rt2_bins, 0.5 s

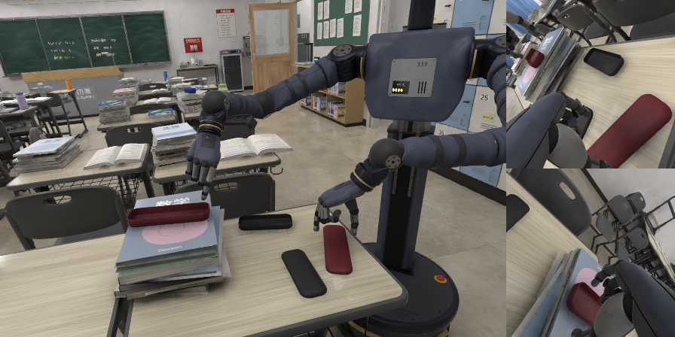R 693 -383 936, 15 -22 -96, 83 56 0, 47, tips 15 4 123, 15 88 123, 6 44 74, -10 40 66, -21 39 59. L 568 -87 829, 12 4 -99, -22 97 1, 50, tips 15 -3 125, 15 -92 127, 6 -43 74, -10 -40 66, -21 -39 59. Camera 1214 104 1267, -78 -51 -38, -52 85 -7

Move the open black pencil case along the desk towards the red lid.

0 56 165 82 163 152 123 162 129 137 128 129 119 127 128 128 127 128 128 128 128 128 128 117 112 131 138 74 80 135 128 128 128 128 131 128 128 128 129 128 128 127 128 128 128
